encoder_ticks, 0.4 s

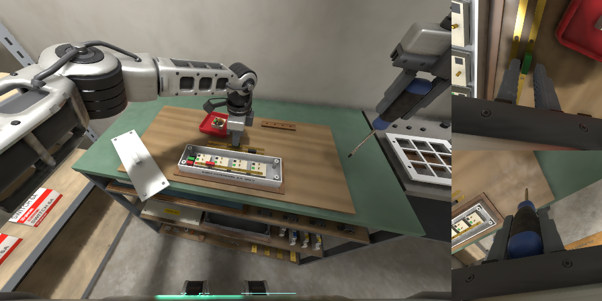R joints 113 70 -90 112 -74 107 -107, 370 -315 264, 0 0 -100, -47 -88 0, 29. L joints 90 -1 -107 61 -82 75 140, 499 -36 45, 0 0 -100, 98 -19 0, 19. Torso joints 461. Base. Head 0 50. Camera 117 0 449, 64 0 -77, 0 -100 0
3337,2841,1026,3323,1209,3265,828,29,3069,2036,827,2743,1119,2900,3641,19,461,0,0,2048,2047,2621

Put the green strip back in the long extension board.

3337,2841,1026,3323,1209,3266,828,0,3057,2033,821,2736,1112,2889,3640,19,461,0,0,2048,2048,2620
